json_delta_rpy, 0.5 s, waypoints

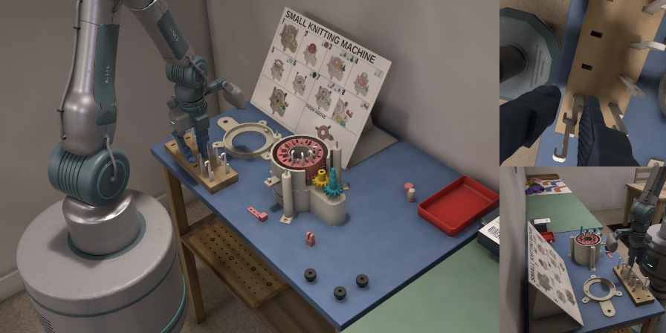R 364 124 86, 1 0 -100, 100 -6 1, 23. Base. Camera -309 -1098 1160, 43 64 -63, 79 -61 -8

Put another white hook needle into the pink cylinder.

{"arm": {"position": {"x": -2.7, "y": -0.2, "z": -7.5}, "rotation": {"roll": 0.1, "pitch": -0.2, "yaw": 0.5}, "grip": 0.00}, "base": {"forward": 0.0, "left": 0.2, "turn_left": 0.0}}
